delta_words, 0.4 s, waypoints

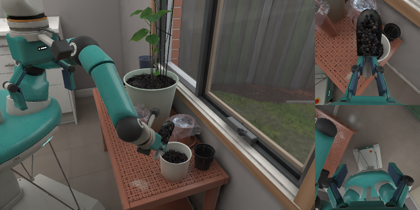R -226 222 410, -1 100 0, -58 0 -82, 96. L 17 527 616, 37 74 56, 88 -7 -48, 17. Camera 702, 1 50 87, 100 -2 0

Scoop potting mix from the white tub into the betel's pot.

R right 0 tipaway 0 L left 73 up 27 away 42 tipnear 2 cw 1 tipleft 1 close 17
